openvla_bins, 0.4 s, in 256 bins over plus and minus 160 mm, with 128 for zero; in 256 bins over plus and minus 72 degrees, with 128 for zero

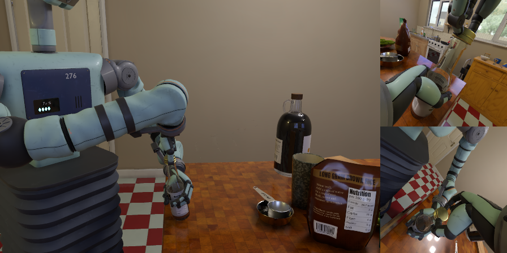R -46 87 708, 12 94 32, -12 -31 94, 13, tips 17 21 92, 15 57 93, 5 38 53. L -50 195 717, -40 64 -65, -88 -9 46, 5, tips 12 -28 101, 15 -48 101, 3 -43 97. Camera 429, 0 -97 -25

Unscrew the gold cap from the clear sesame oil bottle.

127 128 128 126 107 120 2 128 128 128 128 128 128 128 128 128 128 128 128 128 128 128 0 128 128 128 128 128 128 128 127 129
